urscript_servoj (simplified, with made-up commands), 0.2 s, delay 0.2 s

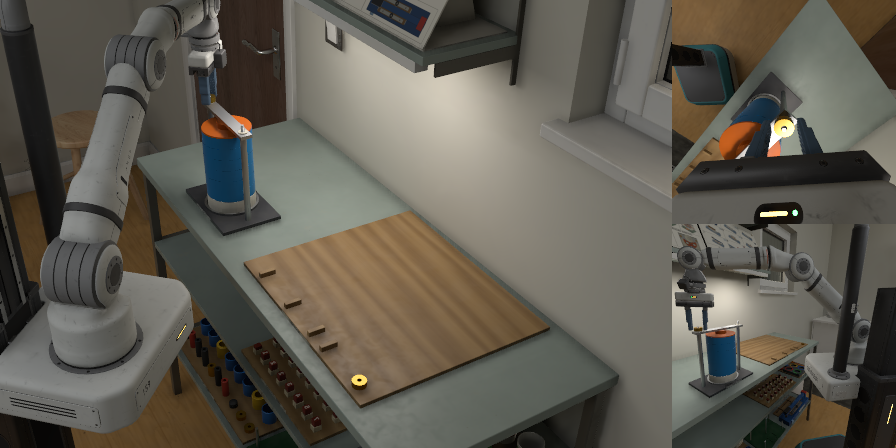R joints -93 46 51 0 82 90, 21 689 259, 0 1 -100, -5 100 1, 37. Torso joints 531. Base. Camera 764 -1030 1099, -20 81 -54, 97 25 0
servoj([-1.6269, 0.8086, 0.8873, 0.0013, 1.4337, 1.5724])
rq_move(170)
set_torso([0.531])
set_base([0.000, 0.000, 0.0000])

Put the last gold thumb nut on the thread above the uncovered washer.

servoj([-1.6257, 0.7990, 0.8560, 0.0014, 1.4733, 1.5751])
rq_move(174)
set_base([0.000, 0.000, 0.0003])
